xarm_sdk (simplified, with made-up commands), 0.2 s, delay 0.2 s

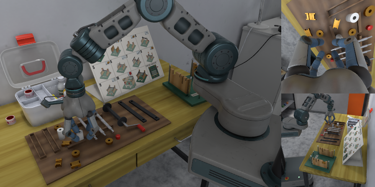R 528 201 82, 0 0 -100, -1 -100 0, 41, tips 0 -30 157, 30 0 157, 0 30 157, -30 0 157. Base. Camera 32 637 624, 44 -73 -52, -86 -52 0
arm.set_servo_cartesian([528.3, 201.3, 82.0, 179.8, 0.0, -0.7])
arm.set_gripper_position(217)
arm.move_thumb(0.0, -30.2, 157.2)
arm.move_index(29.9, 0.0, 157.1)
arm.move_middle(0.0, 29.8, 157.3)
arm.move_ring(-30.2, 0.0, 157.1)
base.move(0.0, 0.0, 0.0)

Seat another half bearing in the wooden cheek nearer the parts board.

arm.set_servo_cartesian([549.1, 291.1, 70.0, 179.8, 0.0, -2.2])
arm.set_gripper_position(218)
arm.move_thumb(0.0, -30.3, 157.2)
arm.move_index(30.0, 0.0, 157.0)
arm.move_middle(0.0, 29.1, 157.2)
arm.move_ring(-30.3, 0.0, 157.0)
base.move(-0.1, 0.0, 0.0)
